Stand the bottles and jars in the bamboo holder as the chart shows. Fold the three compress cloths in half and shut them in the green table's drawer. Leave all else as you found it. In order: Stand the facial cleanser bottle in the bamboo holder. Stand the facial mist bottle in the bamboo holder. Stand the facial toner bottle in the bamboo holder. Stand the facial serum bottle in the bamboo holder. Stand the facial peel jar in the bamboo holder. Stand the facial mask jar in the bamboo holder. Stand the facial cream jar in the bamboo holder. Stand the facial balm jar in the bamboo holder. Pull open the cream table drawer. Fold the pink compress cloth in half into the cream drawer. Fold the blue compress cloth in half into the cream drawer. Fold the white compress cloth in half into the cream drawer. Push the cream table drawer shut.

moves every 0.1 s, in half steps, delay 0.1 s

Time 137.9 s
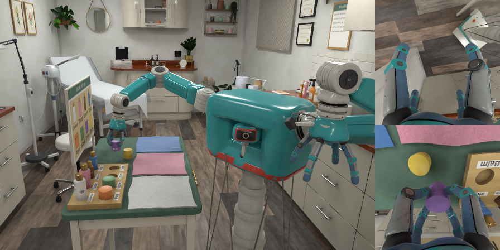C515 R415618587486599500434490425041t500474623i527500622m500528623r473500623e463543643 L583564410500600501434500575126t500573623i573500623m500427623r427500623e646543426

R519500414499492498500e467494445
R520500412498492501500e468498443
R522502414500492500500e470500442
R520500415500492500500
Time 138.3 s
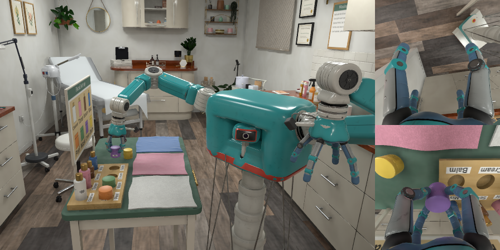C515 R419619568486599498439490421040t500474623i527500622m500528623r473500623e456542631 L583564410500600501434500575126t500573623i573500623m500427623r427500623e646543426

R517500415500492500500
R516502413498492501500
R512506414498494501500
R506510420500494500500
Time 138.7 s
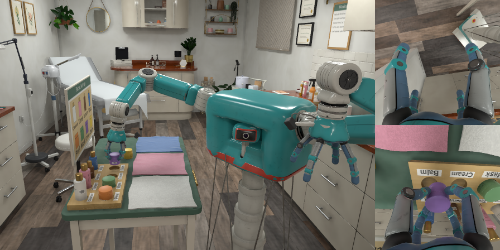C515 R422620552486599498443490418040t500474623i527500622m500528623r473500623e452543620 L583564410500600501434500575126t500573623i573500623m500427623r427500623e646543426

R500516435500494500500
R498520454e491510452
R499520477e495508473
R499518493500498500500e497510487
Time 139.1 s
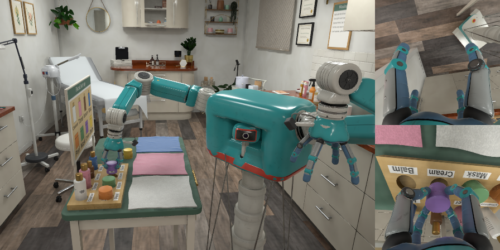C515 R422624539486599497446490417040t500474623i527500622m500528623r473500623e448546606 L583564410500600501434500575126t500573623i573500623m500427623r427500623e646543426

R500510500e499506498
hold
R501496502
hold
hold
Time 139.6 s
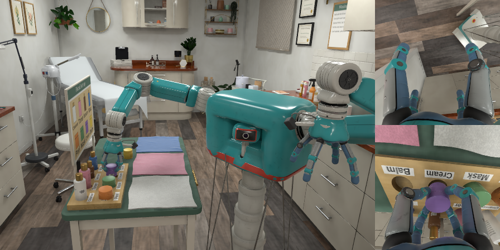C515 R422626539486599497446491416040t500474623i527500622m500528623r473500623e448547605 L583564410500600501434500575126t500573623i573500623m500427623r427500623e646543426

hold
R501500502
R501506502
R501508502
R501508502
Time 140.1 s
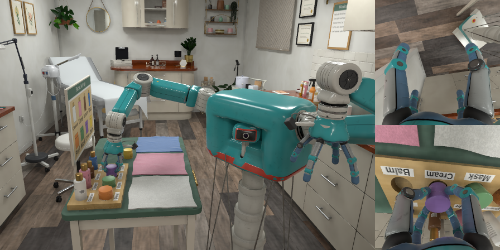C515 R422628539486599497446491416040t500474623i527500622m500528623r473500623e448547605 L583564410500600501434500575126t500573623i573500623m500427623r427500623e646543426

R503506500
R503506500
R500506500
R500506500
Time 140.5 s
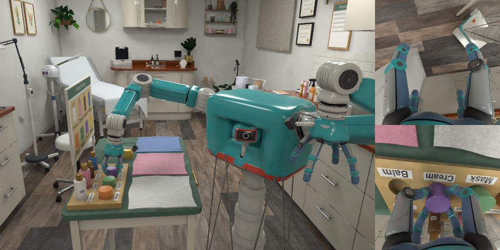C515 R422630539486599498446491416040t500474623i527500622m500528623r473500623e447548604 L583564410500600501434500575126t500573623i573500623m500427623r427500623e646543426

R501506502i485500494m499482493
R501506502m499482493
R501506502m499482493
R501506502m499482493
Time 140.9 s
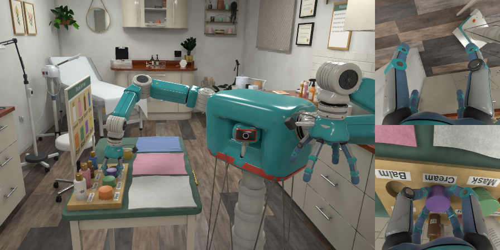C515 R422632539486599497446490416040t500474623i527500622m500528623r473500623e447549604 L583564410500600501434500575126t500573623i573500623m500427623r427500623e646543426

R501504502m499482494
R501496502m499482494
Rt500512496m499482494
Rm499482493
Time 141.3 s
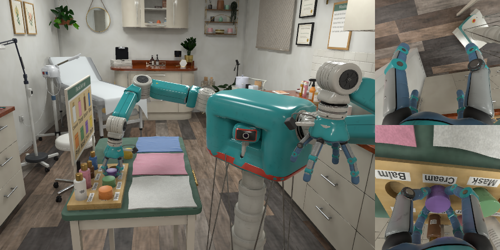C515 R422632539486599498446491416040t500474623i527500622m500528623r473500623e447550604 L583564410500600501434500575126t500573623i573500623m500427623r427500623e646543426

Rm499482493
Rm499482493
Rm499482493
Rt500508497i490500497m499488496r511500496
Rt500502499i498500499m500497499r503500499
Rt500499500i501500500m500501500r499500500
Rt500498500i502500500m500502500r498500500
Rt500497500i503500500m500503500r497500500
Rt500494500i505500500m500505500r495500500
Rt500487500i513500500m500512500r487500500
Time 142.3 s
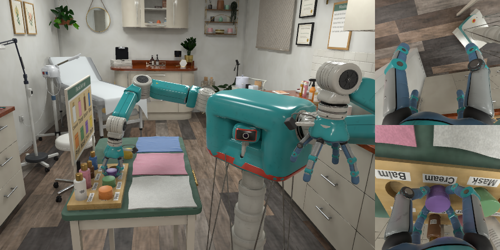C515 R422632539486599498446491416047t500471623i530500623m500531623r470500623e447550604 L583564410500600501434500575126t500573623i573500623m500427623r427500623e646543426

Ri511500500r489500500
hold
hold
Rm500501500
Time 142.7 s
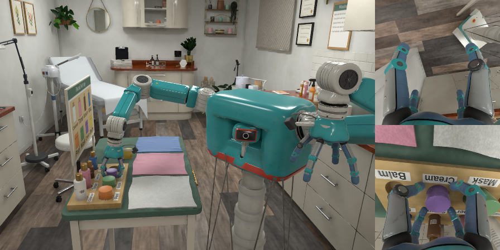C515 R422632539486599498446490416068t500459623i540500623m500541623r460500623e447550604 L583564410500600501434500575126t500573623i573500623m500427623r427500623e646543426

hold
hold
Ri500500501
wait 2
R501492502
R504472502
R507452502
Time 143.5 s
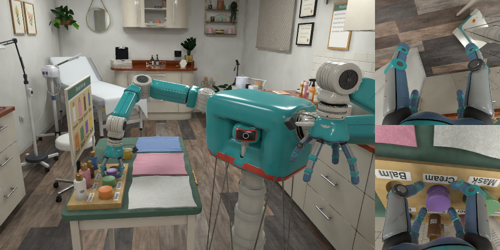C515 R422630539486599498446491416070t500459623i541500623m500542623r459500623e447549604 L583564410500600501434500575126t500573623i573500623m500427623r427500623e646543426

R510444502
R508452504
R504472502
hold
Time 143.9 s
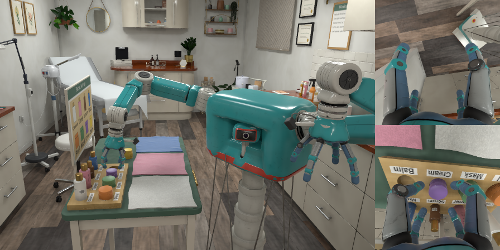C515 R423621539486599497446490416070t500459623i541500623m500542623r459500623e448545607 L584564410500600501434500575126t500573623i573500623m500427623r427500623e646543426

hold
hold
R502494512t500499500i501500500m500501500r499500500
R502490522
R505482537500502500500
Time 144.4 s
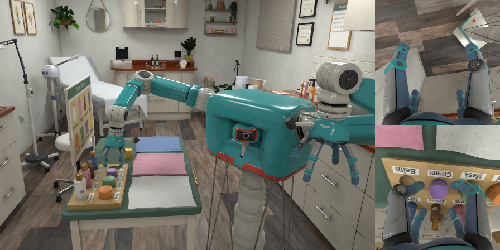C515 R424621541486599497446491416070t500458623i542500623m500542623r458500623e449545607 L583564410500600501434500575126t500573623i573500623m500427623r427500623e646543426

R508478550
R508474569498504501500
R508474582
R509478589500504500500
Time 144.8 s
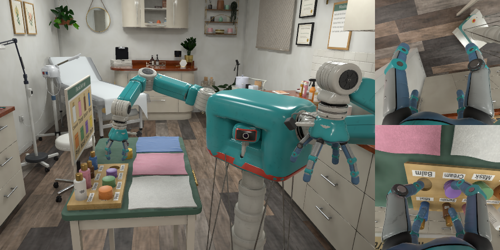C515 R425616553486599497445490417071t500458623i542500623m500542623r458500623e451542618 L583564410500600501434500575126t500573623i573500623m500427623r427500623e646543426

R511482590502504499500
R511488590502504499500
R509492592500504500500
R507494593500504500500
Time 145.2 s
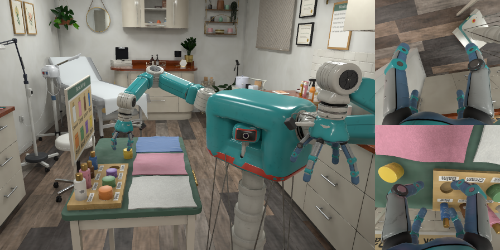C515 R427613574486599498442490419071t500458623i542500623m500542623r458500623e461541640 L583564410500600501434500575126t500573623i573500623m500427623r427500623e646543426

R509494592
R508496587500502500500
R507498586500504500500
R505508577
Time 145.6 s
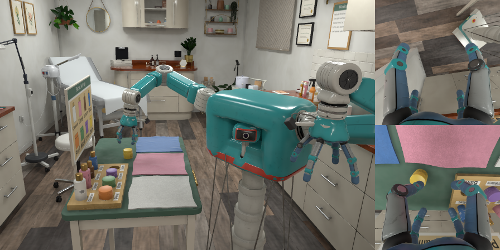C515 R429613593486599498440489421071t500458623i542500623m500542623r458500623e473541654 L583564410500600501434500575126t500573623i573500623m500427623r427500623e646543426

R503520563502502499500
R499532540500502500500
R497538521500502500500
R496534508
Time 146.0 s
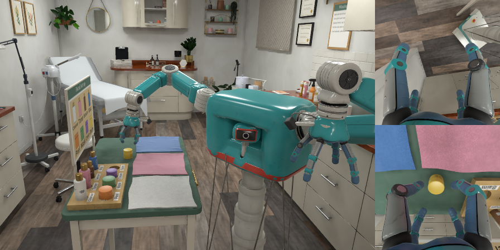C515 R429618603486599498439490421071t500458623i542500623m500542623r458500623e478542658 L584564410500600501434500575126t500573623i573500623m500427623r427500623e646543426

R497524503
R497512500
hold
hold
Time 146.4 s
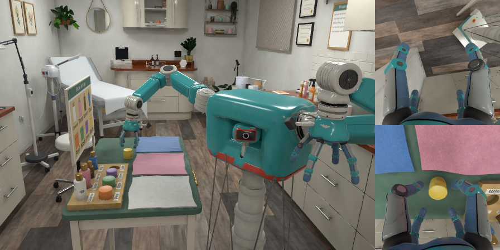C515 R428623603486599498439490421071t500458623i542500623m500542623r458500623e476542657 L584564410500600501434500575126t500573623i573500623m500427623r427500623e646543426

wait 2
R497518500
R496538498
R493548498
R494544500
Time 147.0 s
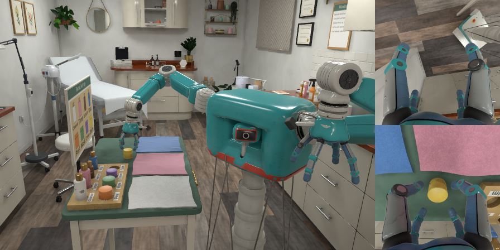C515 R428627603486599498439490421071t500458623i542500623m500542623r458500623e474542656 L584564410500600501434500575126t500573623i573500623m500427623r427500623e646543426

R497526500
hold
hold
hold
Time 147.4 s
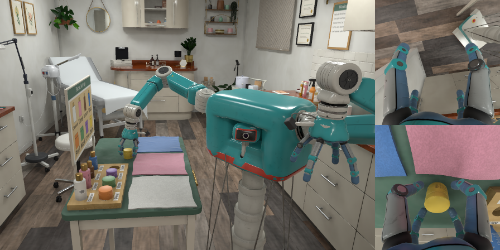C515 R427634603486599498439490421071t500458623i542500623m500542623r458500623e471543653 L584564410500600501434500575126t500573623i573500623m500427623r427500623e646543426

Rt500505500i495500500m500495500r505500501
hold
Rt500505500i495500500m500495500r505500500
Rt500505500i495500500m500495500r505500500
Rt500505500i494500500m500495500r506500500
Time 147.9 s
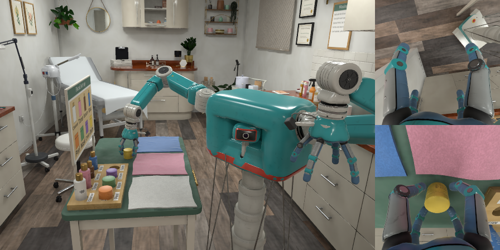C515 R427633603486599498439490421062t500463623i538500624m500538623r463500623e471543653 L584564410500600501434500575126t500573623i573500623m500427623r427500623e646543426

Rt500506500i494500500m500495500
Rt500506500i494500500m500494500r506500500
Rt500506500i494500500m500494500r506500500
Rt500506500i494500500m500494500r506500500
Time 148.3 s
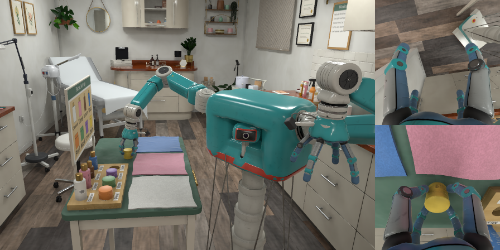C515 R427633603486599498439490421049t500469623i531500624m500532623r469500624e471543653 L583564410500600501434500575126t500573623i573500623m500427623r427500623e646543426

Rt500506500i494500500m500494500r506500500
Rt500501500i494500500m500494500r501500500
Rt500504498i494500498m500494498r506500498
Rt500509496i488500495m500488495r513500495
Rt500512495i485500493m500485493r517500493
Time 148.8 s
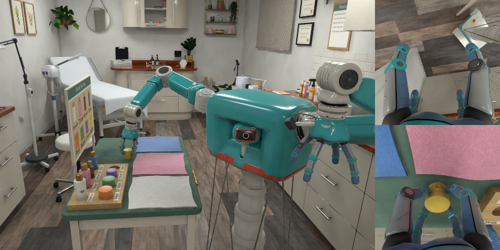C515 R427633603486599498439490421043t500472624i527500624m500528624r471500624e471543653 L584564410500600501434500575126t500573623i573500623m500427623r427500623e646543426

Rt500509497i488500495m500488495r514500495
Rt500510497i487500495m500486495r515500495
Rt500511496i485500494m500485495r517500494
Rt500512495i483500493m500483494r518500493
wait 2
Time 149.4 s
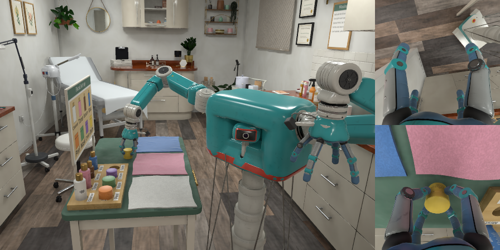C515 R427633603486599498439490421041t500474623i526500623m500528623r472500623e471543653 L583564410500600501434500575126t500573623i573500623m500427623r427500623e646543426

Ri484500494
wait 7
R500488500
R500476497
R501462492
R500454482
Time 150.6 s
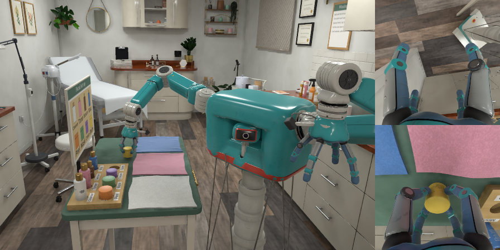C515 R427629602486599498439490421041t500474623i526500623m500528623r472500623e472543654 L583564410500600501434500575126t500573623i573500623m500427623r427500623e646543426

R496456461
R492462441
R490472425
R489482415e451494439
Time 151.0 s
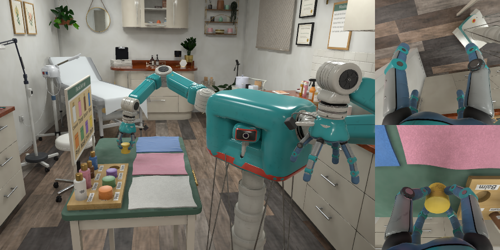C515 R425622590486599498439490421041t500474623i526500623m500528623r472500623e467543649 L583564410500600501434500575126t500573623i573500623m500427623r427500623e646543426

R488490411
R485492411
R486502415
R484508419
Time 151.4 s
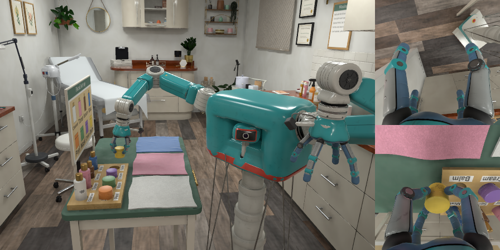C515 R422621573486599498439490421041t500474623i526500623m500528623r472500623e459542637 L584564410500600501434500575126t500573623i573500623m500427623r427500623e646543426

R489514434m499483494
R494516453m499483494
R497518474m499483494
R499518490m499483494
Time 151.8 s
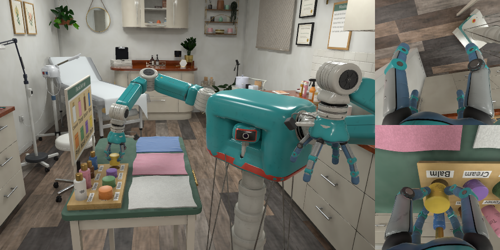C515 R420624560486599498439490421041t500474623i526500623m500528623r472500623e453544624 L583564410500600501434500575126t500573623i573500623m500427623r427500623e646543426

R500510497m499483494
Rm498483494
R501496502m498483494
Rm498483494
Rm498483494
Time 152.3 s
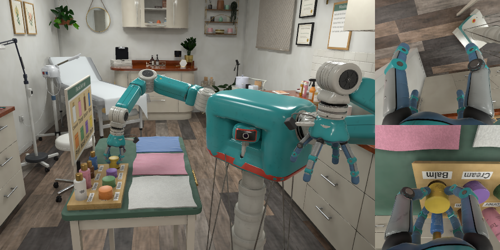C515 R420627560486599498439490421041t500474623i526500623m500528623r472500623e452545622 L583564410500600501434500575126t500573623i573500623m500427623r427500623e646543426

Rm498483494
Rm498483494
Rm498483494
R501498502m498483494
R501502502m498483494
R500506500m498483494
R500508500m498483494
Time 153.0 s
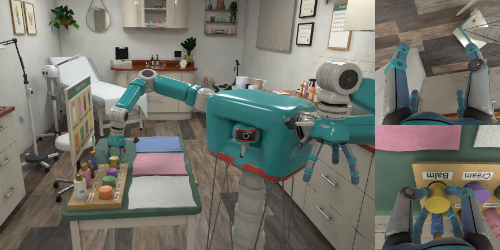C515 R420628560486599498439490421041t500474623i526500623m500528623r472500623e452545622 L583564410500600501434500575126t500573623i573500623m500427623r427500623e646543426

R500508500m498483494
R501506502m498483494
R501506502499500498500m498483494
R501506502m498483494
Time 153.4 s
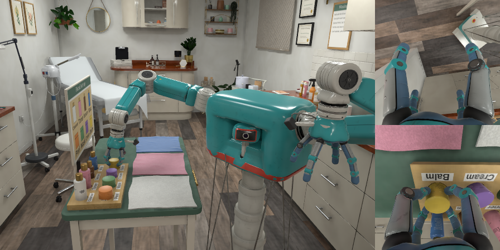C515 R419630560486599498439490421041t500474623i526500623m500528623r472500623e451546621 L583564410500600501434500575126t500573623i573500623m500427623r427500623e646543426

R500506500m498483494
R502506499m498483494
R503506500m498483494
R501506502m498483494
